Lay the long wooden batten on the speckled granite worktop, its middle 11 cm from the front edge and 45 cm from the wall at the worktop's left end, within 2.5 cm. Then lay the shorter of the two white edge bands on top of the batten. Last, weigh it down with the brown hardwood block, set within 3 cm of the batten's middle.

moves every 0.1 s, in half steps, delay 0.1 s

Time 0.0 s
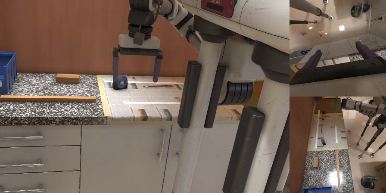C523 R502576460499600501402499480110e544539538

hold
R496504507498504499500
R488510519497510501493
R476520537494520500500
R464528554491528501488
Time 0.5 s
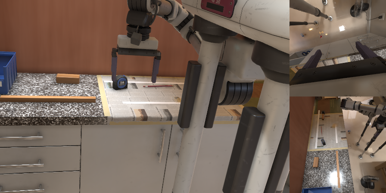C523 R501578462499600499401499484107e545540539

R456534566489534501500
R453536571489538501495
R453536571489538501500
R453536571489538503494
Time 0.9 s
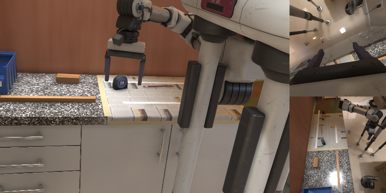C523 R492585475498600492400499509093e552547544

R453536569490538505500
R453536571490538505495
R453536571490536505500
R450536573490536505495
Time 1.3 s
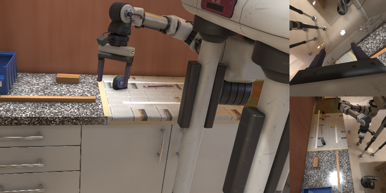C523 R482592489493599485406499535082e559554548

R450536573490538505500
R451534571492538506495
R453536571491538508500
R452536573491536508495
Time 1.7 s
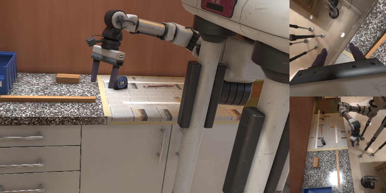C523 R472599504485597481419499558072e563560550

R450536574493538508500
R450534574493538508495
R450534574493538510500
R450534574495538511495
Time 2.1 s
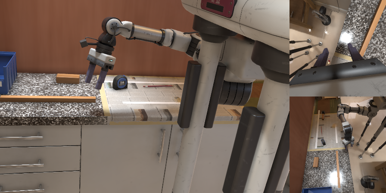C523 R461607519475595480437499578062e564566551

R452536575495538511500e497532501
R450536574496536511495e489534501
R452536575496536511500
R450532574496536511500
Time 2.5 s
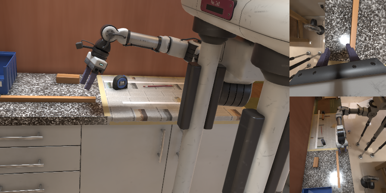C523 R451614534464592485459499591052e563573551

R460530563495532509500
R468522549498524508500
R481512528499514504500
R493504510501506503497
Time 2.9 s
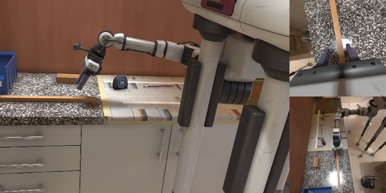C523 R443620545456589490478500598052e561576551

R497500501500502500497
R500500500500500500497
R500500500500500500497
R501498498500500500497
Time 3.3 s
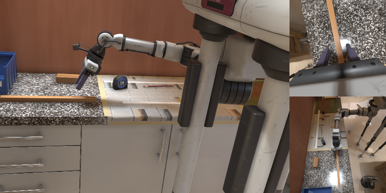C523 R443620546456589491480500598051e560577551

hold
hold
hold
R492514500
R482530497
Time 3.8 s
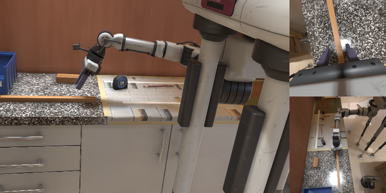C523 R443620546456589491480500598049e560577551

R471554493
R468566494
R476562495
R492546500
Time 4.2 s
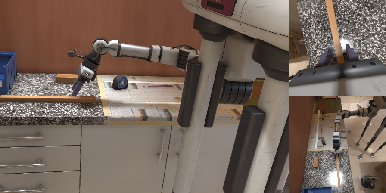C523 R438629545456589491480500598049e555581550

R500522500
hold
R500500500
R500500500500500500460
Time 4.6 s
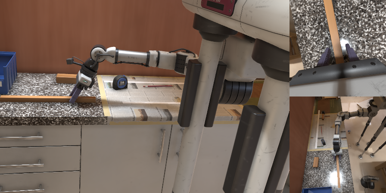C523 R437635545456589491480500598049e554584549

R500500500500498500460
R500500500500498500460
hold
R500500500500500500462
hold
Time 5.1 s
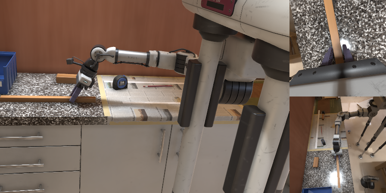C523 R437635545456589490479500598024e554584549

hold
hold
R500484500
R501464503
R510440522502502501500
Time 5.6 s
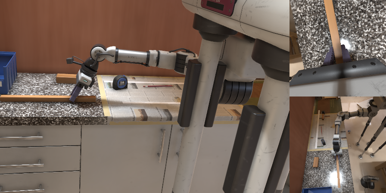C523 R437634545456589490479500598024e554584549

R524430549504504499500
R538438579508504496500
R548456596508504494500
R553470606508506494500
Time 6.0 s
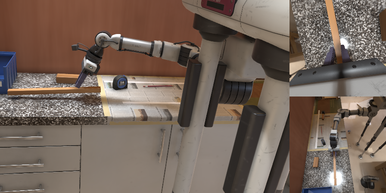C523 R442621556458591495481497598009e557576550

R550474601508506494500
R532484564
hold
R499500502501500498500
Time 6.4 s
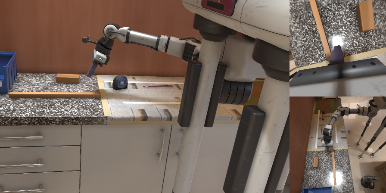C523 R450617572460592499483494598000e562573551

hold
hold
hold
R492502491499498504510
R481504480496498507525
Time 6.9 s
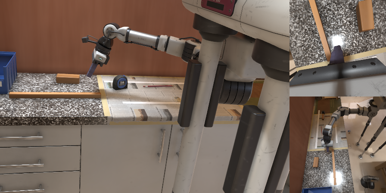C523 R450617572461592499484494598000e561572551

R462508461494496513500
R446510445490494518540
R438514437490492520540
R440512437490492520534
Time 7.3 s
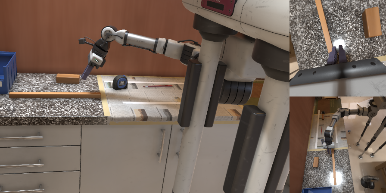C523 R443618565454589495481496598016e560576551

R454510452493494517500
R470506470495498511500
R485502487498500506500
R495500494
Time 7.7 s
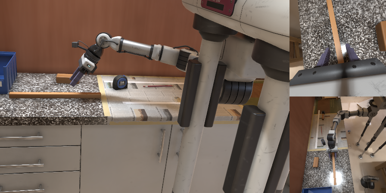C523 R434621555445583488478500597050e556582550

hold
hold
hold
R492512500
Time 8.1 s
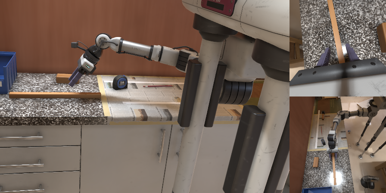C523 R433621555444582488478500597050e556582550

R484528499500498500500
R474552496
R472566496
R478560495
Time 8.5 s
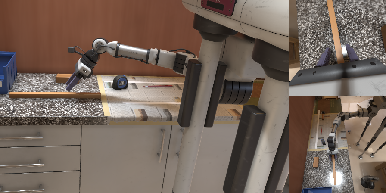C523 R429628554444582487477500597050e553585549

R492542500
R500520500
R502508501
hold
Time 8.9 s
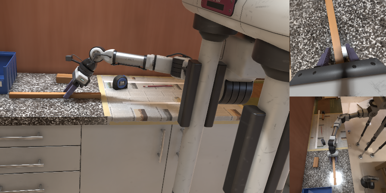C523 R428635554444582487477500597050e551589548

R500500500500500500460
R500500500500500500460
R500500500500500500460
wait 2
R500500500500500500462
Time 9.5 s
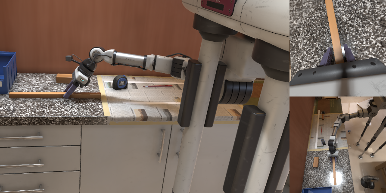C523 R428635554444582487477500597030e551589548

hold
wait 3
R500484500
R501468503
R512442514503500499500
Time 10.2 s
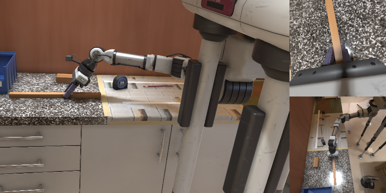C523 R428635554445582487477500597023e551589548

R528432530503502497500
R549436553508504494500
R565452568511504493500
R572464579511504491500
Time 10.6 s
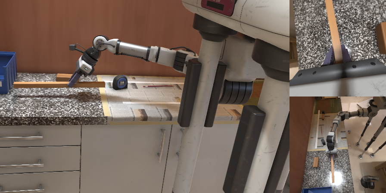C523 R433623559446584490478497597023e554581549

R571468583511504491500
R565472587511506491500
R559474592513506493500
R553480600512506495500
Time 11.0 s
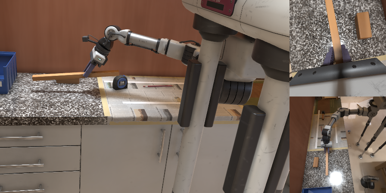C523 R446616576451587499480491598023e562575551

R543486603513504500500
R533494609512504502500
R526496611512506502500
R521498607510506503500
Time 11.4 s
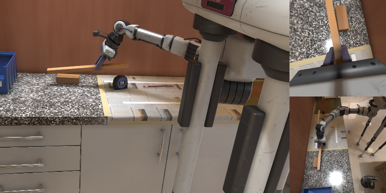C523 R455613597453588507483483597023e564573551

R517498600510506503500
R512500577510504503500
R507500552
R502500526
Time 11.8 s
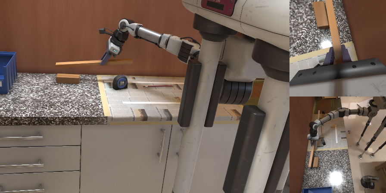C523 R459613617452587514487478597023e557573550

hold
hold
hold
hold
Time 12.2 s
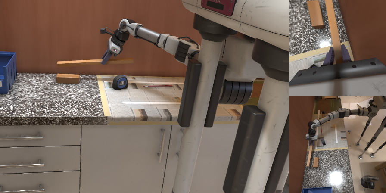C523 R459614620452586515487476596023e554573550

R498506499501500496500
R496512499502502492500
R492522498502502488500
R495524494500502485500
R496520480498500485500
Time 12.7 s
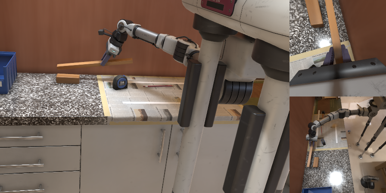C523 R459616620456588516487476596023e551572549

R500510466497502489500
R502500453495502494500
R505496443493502496500
R505494430490502497500
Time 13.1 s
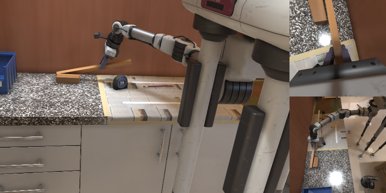C523 R458619614464592515486478597023e552572549

R504494420489500495500
R505492418491502495500
R503492417491502495500
R503492423491502495500
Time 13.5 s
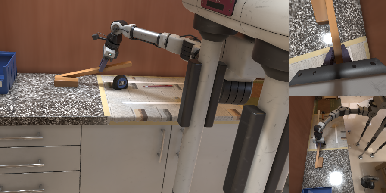C523 R459617599467594511487484598024e560570551

R502494432491500495500e514500502
R502496446493500496500
R500498460494500498500
R500496479
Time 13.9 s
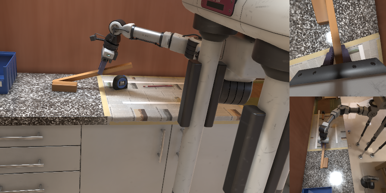C523 R460616585470595507489489599024e564569551

R500498492
R500498500498498499500
R500500500
hold
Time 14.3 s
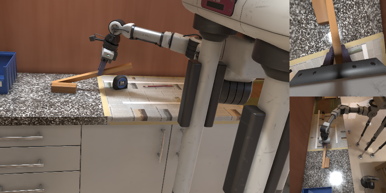C523 R460616583471595506488491599024e564569551

hold
hold
R500490513
R499478523501500503500
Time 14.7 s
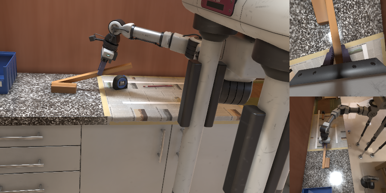C523 R460616583471596505488491599024e564569551

R500454521500500508500
R497442503496500513500
R486462464493498517500
R469500425492496519500
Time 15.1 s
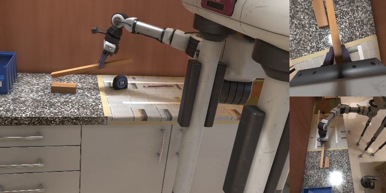C523 R459606583464593503488492599024e566567551

R457528401492494519500
R456534398493494517500
R458536399491494516500
R458536399491494516500
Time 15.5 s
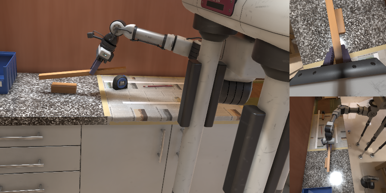C523 R452612566454589498486495599024e568572552

R459538402491494516500
R460540406493494515500
R465550418495494511500
R470558434496496507500
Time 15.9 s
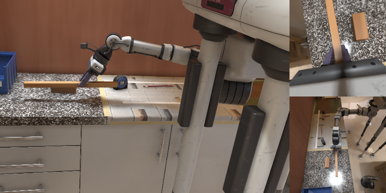C523 R444620547445583491482499598023e568580552

R479562454
R487560469499498502500
R492546485
R497530495500500500520
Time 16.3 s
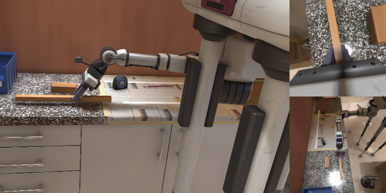C523 R440632538444582489480500598023e565587551

R500514500500500500500
hold
hold
hold
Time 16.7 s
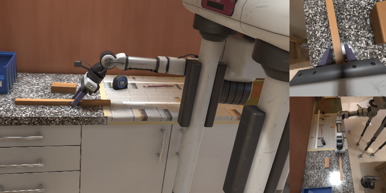C523 R440635537444582489480500598044e565589550

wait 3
R508488502
R518474503
R537452507501500498500
R557444511500500494500e546474506
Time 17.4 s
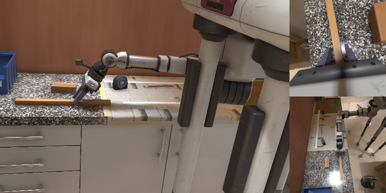C523 R442632538444582489480500598043e568586551

R583456522502500488500
R601480525503500482500
R609496527505500478500
R611502526503500476500
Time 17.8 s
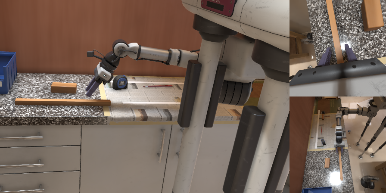C523 R460624543451587491481499598043e581580552

R611502528503500476500
R613502529503498476497
R613502529503500476497
R613502529503500476500
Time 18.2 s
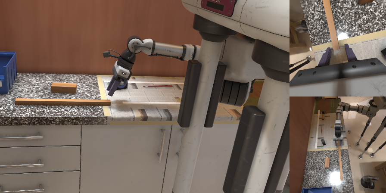C523 R479624548464593493480499598043e592576550

R613502527503500476500
R613502529504500474500
R613502529504500474500
R613500529503500476500e558478474
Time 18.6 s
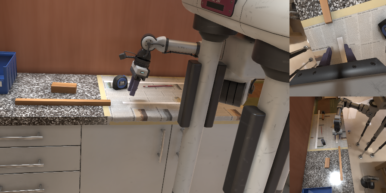C523 R502624554479598496480500598040e605570547

R609500527503500478500
R599500524505498478500
R576500519503498482500
R550500513502500488500
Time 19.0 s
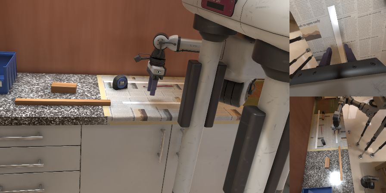C523 R524624560495600499480500598040e616565541

R525500508
hold
hold
hold
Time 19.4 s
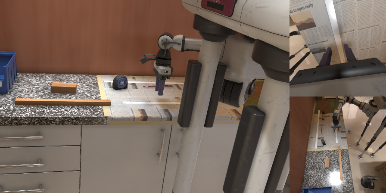C523 R530624562500600500480500598040e620564540

hold
R500516500
R501532503
R503550503
R503558505
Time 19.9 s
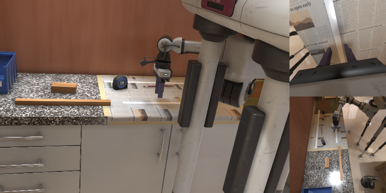C523 R531628562500600500480500598040e619565540

R501550503
R499534502
R500516500
hold
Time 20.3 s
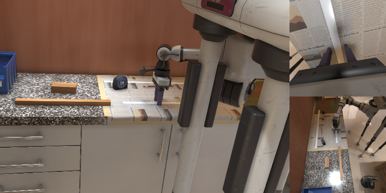C523 R531637563500600500480500598040e619570540

hold
R500506500500500500480
hold
R500504500
hold
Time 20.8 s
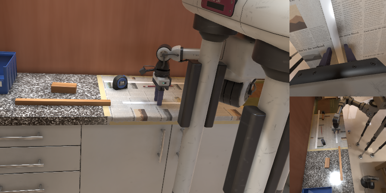C523 R531637563500600501480499598035e619570540

hold
hold
R500504500499500502496
hold
hold
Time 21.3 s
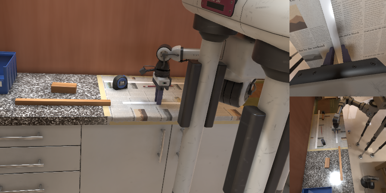C523 R531637563500600501480499598023e619570540

hold
R499502502
R500488500
R499466502
R494436498
R482418497
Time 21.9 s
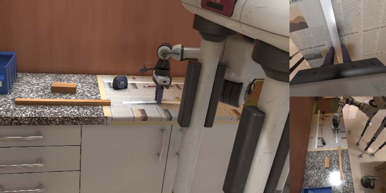C523 R531634563499600500480500598023e620568540

R447432488
R414458480499500497500
R391484473
R385494473e396500539
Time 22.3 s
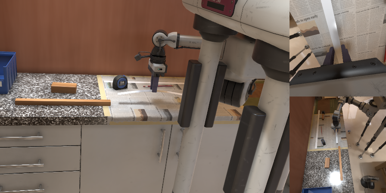C523 R521621560500600500480500598023e611561543

R385500473
R383500472
R383500472501502503500
R383498472
